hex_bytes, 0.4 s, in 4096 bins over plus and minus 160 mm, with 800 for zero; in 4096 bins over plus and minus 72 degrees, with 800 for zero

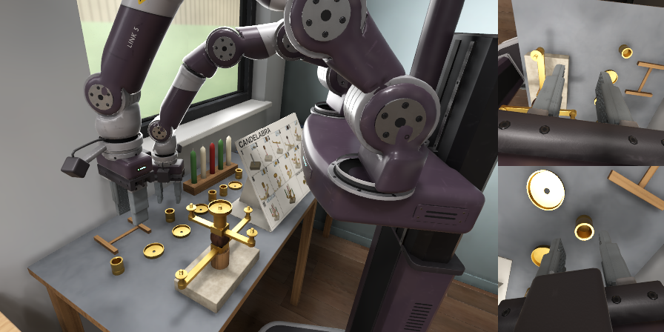R -221 494 755, 1 100 -1, -100 1 -3, 44. L -205 329 452, 0 100 0, -82 0 58, 40. Base. Camera 582, 2 44 90, 100 -5 0

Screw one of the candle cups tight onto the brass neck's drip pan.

7E081185E7FF7F57D887E80080080080080080092C800800800
